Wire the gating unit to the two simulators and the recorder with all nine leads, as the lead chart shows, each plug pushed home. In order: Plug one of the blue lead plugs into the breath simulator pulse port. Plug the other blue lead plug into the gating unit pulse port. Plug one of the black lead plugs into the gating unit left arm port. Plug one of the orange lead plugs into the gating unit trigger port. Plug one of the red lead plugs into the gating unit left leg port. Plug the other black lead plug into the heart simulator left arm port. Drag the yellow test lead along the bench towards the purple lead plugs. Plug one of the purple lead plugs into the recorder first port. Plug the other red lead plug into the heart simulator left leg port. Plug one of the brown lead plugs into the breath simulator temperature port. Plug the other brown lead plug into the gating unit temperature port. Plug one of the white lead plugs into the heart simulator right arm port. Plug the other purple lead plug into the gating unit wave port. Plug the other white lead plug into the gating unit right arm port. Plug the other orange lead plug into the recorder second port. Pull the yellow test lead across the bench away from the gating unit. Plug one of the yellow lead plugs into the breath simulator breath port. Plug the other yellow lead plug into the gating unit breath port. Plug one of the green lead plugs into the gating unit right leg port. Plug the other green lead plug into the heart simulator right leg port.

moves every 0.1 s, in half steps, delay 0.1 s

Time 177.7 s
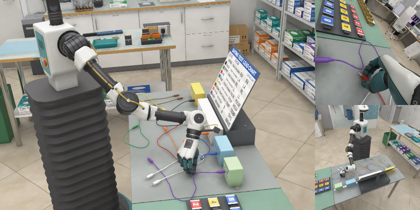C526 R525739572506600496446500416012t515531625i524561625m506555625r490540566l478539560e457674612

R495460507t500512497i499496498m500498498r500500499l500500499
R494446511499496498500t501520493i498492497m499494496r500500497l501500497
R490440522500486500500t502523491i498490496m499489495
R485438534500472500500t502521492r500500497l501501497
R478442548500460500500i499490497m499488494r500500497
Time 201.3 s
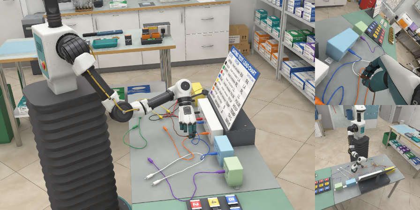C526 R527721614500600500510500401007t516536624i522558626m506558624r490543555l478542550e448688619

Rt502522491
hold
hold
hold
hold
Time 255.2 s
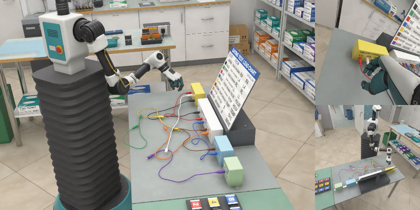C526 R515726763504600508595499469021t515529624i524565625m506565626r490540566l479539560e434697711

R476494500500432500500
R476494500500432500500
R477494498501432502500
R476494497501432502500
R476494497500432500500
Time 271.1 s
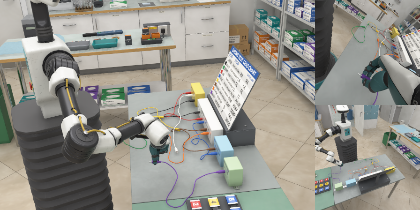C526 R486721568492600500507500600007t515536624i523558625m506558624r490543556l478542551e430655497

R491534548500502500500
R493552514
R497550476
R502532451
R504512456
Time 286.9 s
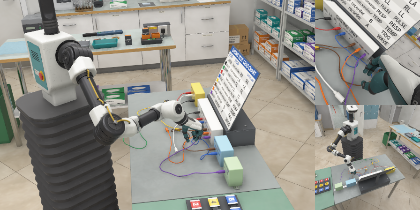C526 R527725613496600508587500550021t515529624i524565626m506565625r490540566l478540559e448664545

R499494490501436502500
R501496489501436502500
R499496490500436500500
R496494490500436500500
R489494488500436500500
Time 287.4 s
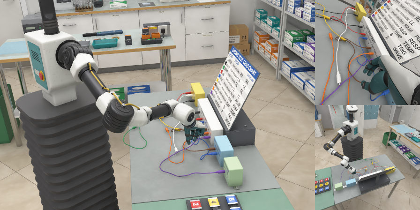C526 R527725610492600504547500588021t515529624i524565625m506565625r490540566l478540559e458652543

R485492486500434500500
R486494491500450500500
hold
R496498501500494500500
R497498500
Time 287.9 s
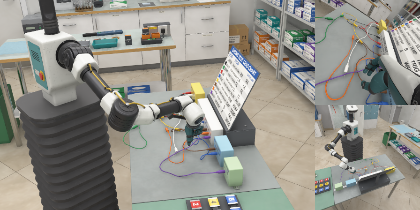C526 R525724608492600502516500599021t515529624i524565626m506565625r490540566l478540559e460653546

hold
R496496498500492500500
R485496489500470500500
R476496481500448500500
R469496477500436500500
R466496474500432500500
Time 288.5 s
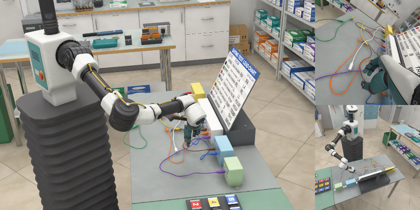C526 R522724605492600500492499600021t515529624i524565625m506565625r490540566l478540559e462655549

R465496472498432501500
R466496474498432501500
R466496474500432500500
R465496475499434498500
R458496476497434500500
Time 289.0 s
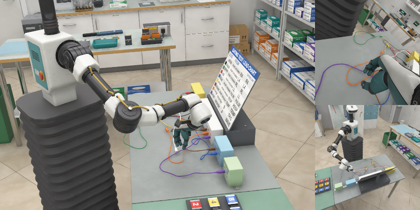C526 R514724598494600496438499579021t515529624i524565625m506565625r490540566l478540559e463660554

R448496474498434501500
R434496464498436501500
R434496454499446498500
R461496449500468500500
R491496453498488501500
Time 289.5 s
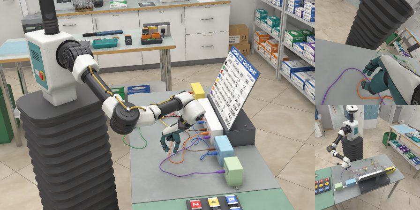C526 R500724589498600493407501537021t515529624i524565626m506565625r490540566l478540559e460655547

R505496472498498501500
R503496492
hold
hold
hold
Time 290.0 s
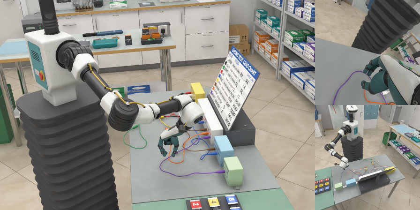C526 R501724583497600492406500535021t515529624i524565626m506565625r490540566l478540559e461653546

B499499505
B495497517
B490495531
B486493545
B483490556
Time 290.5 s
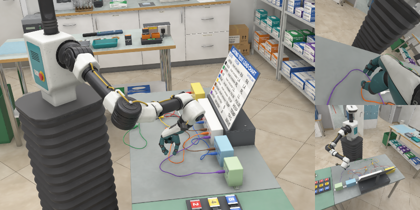C526 R503724589498600492404500529021t515529624i524565626m506565625r490540566l478540559e467653549

B480488564
B479488569
B478487572
B479488570
B480489566
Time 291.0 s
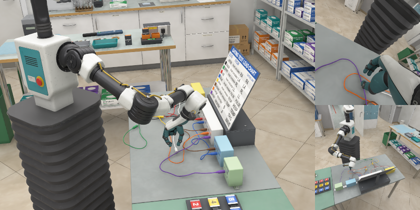C526 R508724608500600492400500504021t515529624i524565626m506565625r490540566l478540559e483653561

B483490557
B486491547
B490494533
R500498503 B494497519
hold
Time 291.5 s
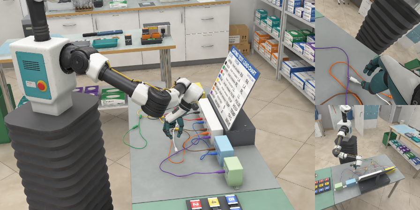C526 R509724622501600492401500486021t515529624i524565626m506565625r490540566l478540559e491653570

hold
hold
hold
hold
hold
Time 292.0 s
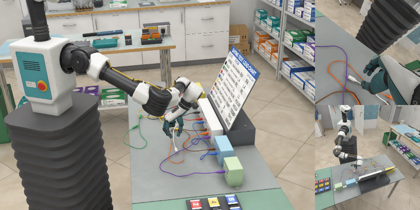C526 R508724623501600492401500486021t515529624i524565625m506565625r490540566l478540559e491653570

hold
hold
R497504527
R494516545
R495534525
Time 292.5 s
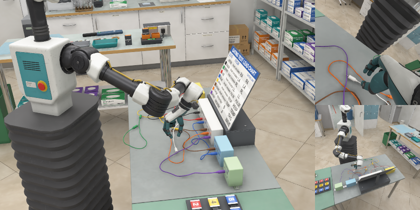C526 R508725625501600492401500485021t515529624i524565626m506565625r490540566l478540559e488660574

R500544482
R502540451
R504530444
R503524455
R501524470
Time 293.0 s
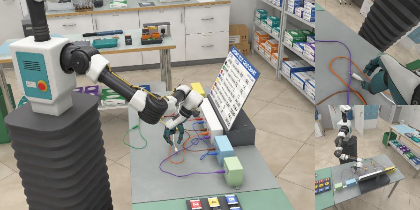C526 R509734619501600492401500486021t515529624i524565626m506565625r490540566l478540559e486661571

R498524489
R497522497500502500500
R498512501
hold
hold
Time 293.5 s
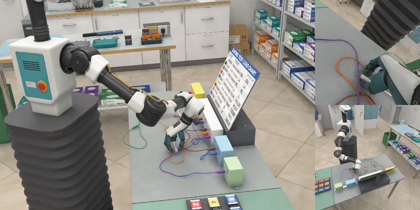C526 R509739616501600492401500486021t515529624i524565626m506565625r490540566l478540559e485664571

Rt500505500i500495500m500496500
hold
Rt500505500i500494500m500496501
Rt500505500i500494500m500496501
R498498501t500505500i500494500m500496501
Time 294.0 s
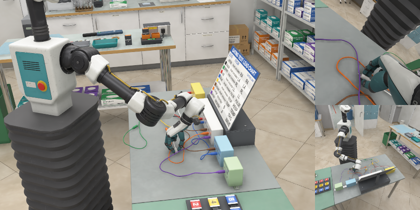C526 R509739616501600492401500486011t515534625i524559626m506560625r490540566l478540559e485664571

Rt500500499i500499499m500495500
R501500502t500507498i499496499m500498499
Rt501517494i498492497m499495497r500500497l501500498
Rt502525491i498488496m499492496
Rt503524491i497488495m499491496r500500497l501500497
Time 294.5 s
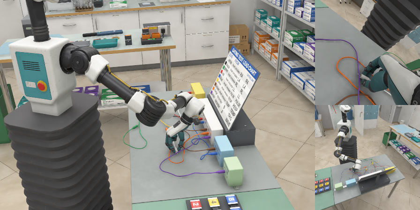C526 R509739616501600492401500486008t515535624i524557626m506558625r490540564l479540558e485664571

Rt503523491r500500497
Ri497487495l500500498
Rm500491495r500500497l500500498
hold
Rr500501497l500501498
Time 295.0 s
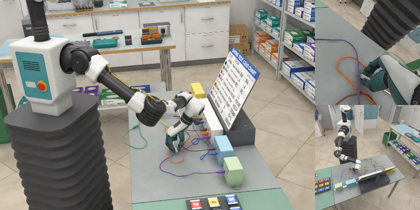C526 R509739616501600492401500486007t515536624i524557626m506558625r490540560l479540554e485664571

hold
R497498503
R495496512r500501498l500501498
R494492524
R493488535
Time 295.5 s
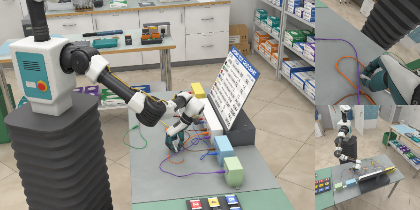C526 R509739618501600492401500486007t515536624i524557626m506558625r490541557l478541551e484665572

R495484536r500501499
R498474528500506500500
R502466517500516500500
R520460520502532499500
R536462529502548499500
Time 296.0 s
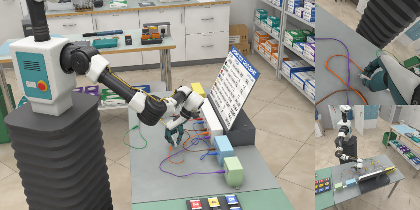C526 R510733624500600492400500497007t515536624i524557626m506558625r490542556l478542551e486663574

R547466541502560499500
R548472546501566502500
R546476550503568500500
R541478550502568499500
R534482555502570499500
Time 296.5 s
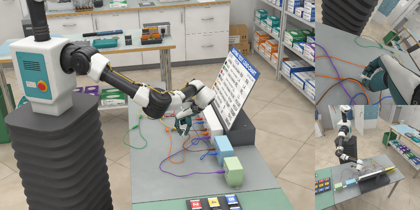C526 R522727636496600494414500551007t515536624i524557626m506558625r490542556l478542551e491657577

R526484560503570497500
R518486564503570497500
R513486563502568496500
R504488560500568497500
R499490557500568497500
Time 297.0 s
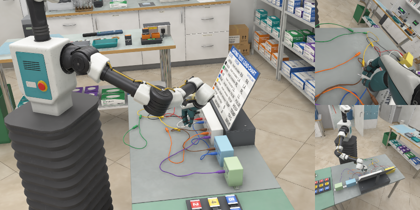C526 R527724651495600497458501591007t515536624i524557626m506558625r490542556l478542551e492654574

R492492549500568497500
R486492544502570496500
R482492534502568496500
R478492527502564496500
R478494517500564497500
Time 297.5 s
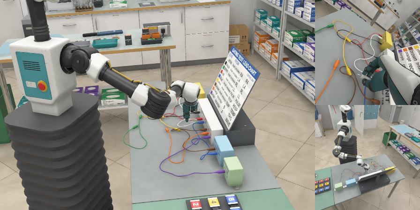C526 R525723661496600500515501599007t515536624i524557626m506558625r490542556l478542551e488655567

R477494510500564497500
R479494500500566497500
R480494496500568497500
R484494488499570498500
R487494482499570498500
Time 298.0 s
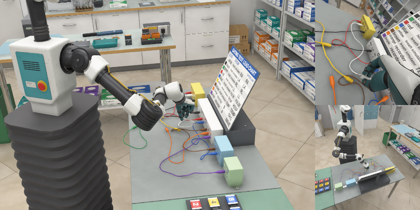C526 R520722661498600501566500575007t515536624i524557626m506558625r490542556l478542551e478668565

R493496482499552498500
hold
hold
R498498501500500500500
hold
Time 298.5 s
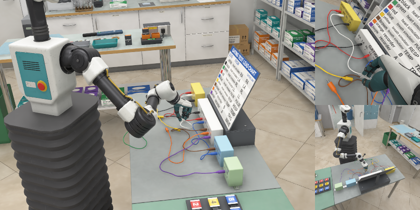C526 R519721658499600502582500558007t515536624i524557626m506558625r490542556l478542551e473673566

hold
R495496491499526498500
R492496478497552500500
R489496475497568500500
R493496480497570500500
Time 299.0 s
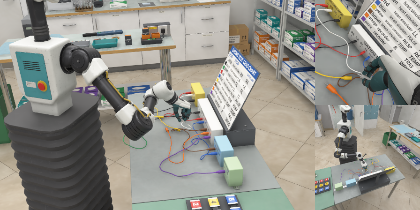C526 R518721655499600501594500533007t515536624i524557626m506558625r490542556l478542551e467680570

R498498494499570498500t504523491m499491497r500501500
R502498509497566500500
R504500523497554500500
R504498526497540500500
R501498520497522500500
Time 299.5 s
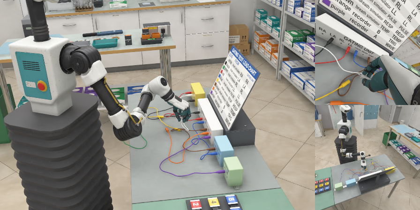C526 R519721657500600501599500483007t515536624i524557626m505558625r490543556l478542551e457692591

hold
hold
hold
hold
B502501499
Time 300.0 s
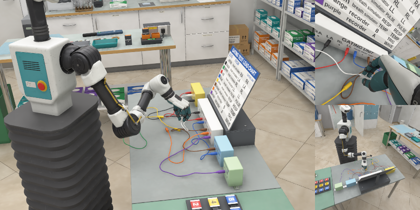C526 R519721657500600500598500480007t515536624i524557626m505558625r490543556l478542551e456693594

B507504496
B515509491
B524514487
B531517483
B537520479
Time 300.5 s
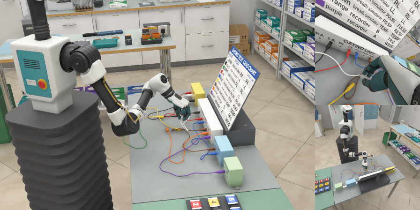C526 R519721663500600500597500476007t515536624i524557626m505558625r490543556l478542551e453693603

R500498503500502500500 B542523476
B546526474
R500498500 B548527473
B548526473
B548526473
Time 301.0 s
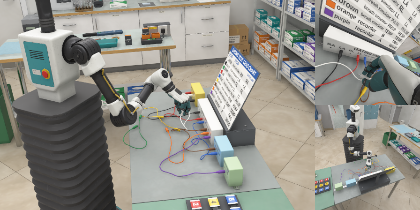C526 R521721678500600500594500466007t515536624i524557626m505558625r490543556l478542551e450693624

B547526474
B543524476
B538521479
B532517482
B525513486
